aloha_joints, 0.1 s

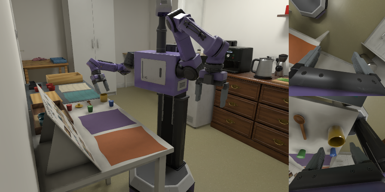R joints 120 134 66 137 -32 -126 -38, 241 -369 83, -3 48 -88, -100 -7 -1, 75. L joints 157 -14 -55 114 51 -79 -42, 348 477 234, 0 0 -100, 0 100 0, 94. Torso joints 658. Base. Camera 1108 788 503, -72 -63 -31, -66 75 1
[2.748, -0.246, -0.955, 1.991, 0.892, -1.370, -0.725, 1.00, 2.093, 2.336, 1.156, 2.398, -0.551, -2.194, -0.655, 0.80, 0.658, 0.000, 0.000, 0.000]

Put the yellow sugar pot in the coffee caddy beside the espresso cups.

[2.748, -0.247, -0.955, 1.991, 0.893, -1.371, -0.725, 1.00, 2.085, 2.337, 1.159, 2.399, -0.545, -2.201, -0.656, 0.80, 0.658, 0.000, 0.000, 0.000]
